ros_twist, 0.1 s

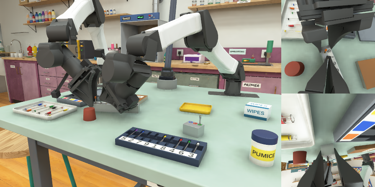R 439 -162 23, -10 69 -72, -99 -15 -1, 30. L 442 -120 47, -26 -66 -70, -94 35 2, 3. Camera 997 200 205, -92 -32 -23, -32 95 -1

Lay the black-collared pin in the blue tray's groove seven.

right_twist: {linear: {x: 0.000, y: 0.000, z: 0.000}, angular: {x: 0.00, y: 0.00, z: 0.00}}
right_gripper: {position: 0.020}
left_twist: {linear: {x: -0.001, y: 0.000, z: 0.017}, angular: {x: 0.02, y: 0.05, z: 0.03}}
left_gripper: {position: 0.000}
